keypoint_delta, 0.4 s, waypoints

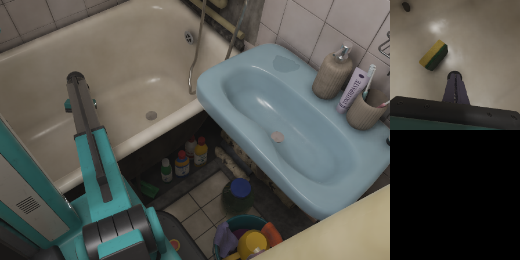R -491 1320 876, 0 92 -38, -100 0 1, 3. Camera 1379, 2 83 56, 100 -2 0

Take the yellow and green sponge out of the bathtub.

R526502518467500500478500512
